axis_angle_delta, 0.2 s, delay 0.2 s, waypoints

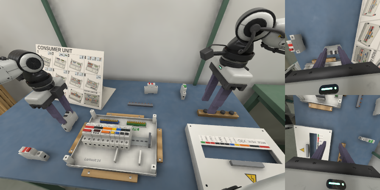R 359 -354 163, 0 0 -100, 92 -39 0, 55. L 559 205 65, 0 0 -100, 92 -38 0, 46. Base. Camera 150 -25 475, 71 -23 -67, -30 -95 0

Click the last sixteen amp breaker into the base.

right position: 0.0 0.1 0.0; rotation: 0.48 0.87 -0.09 0.4
left position: 0.0 0.0 0.6; rotation: -0.27 -0.94 -0.20 0.1; gripper: 3.4
base: 0.0 0.0 0.0
